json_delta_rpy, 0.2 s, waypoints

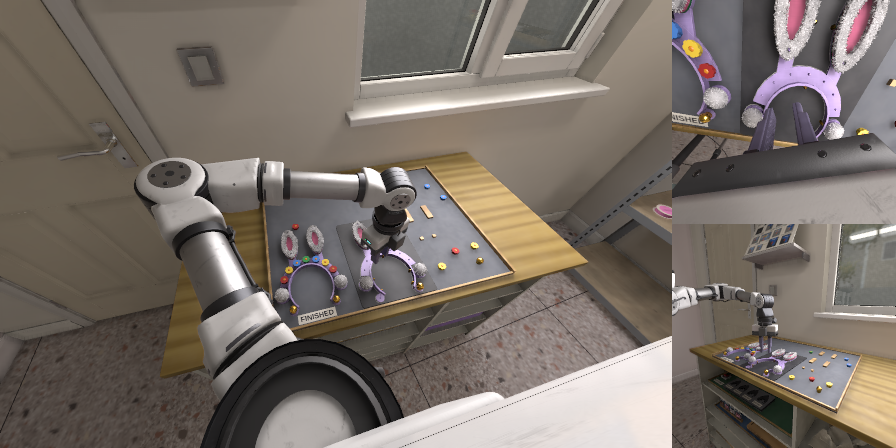R 551 -223 74, 0 -1 -100, 41 -91 0, 26. Base. Camera 245 -20 598, 63 -17 -75, -26 -96 0

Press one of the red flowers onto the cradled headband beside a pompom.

{"arm": {"position": {"x": 41.2, "y": 37.4, "z": 0.0}, "rotation": {"roll": 0.4, "pitch": -0.6, "yaw": -3.5}}, "base": {"forward": 0.0, "left": -0.2, "turn_left": 0.0}}
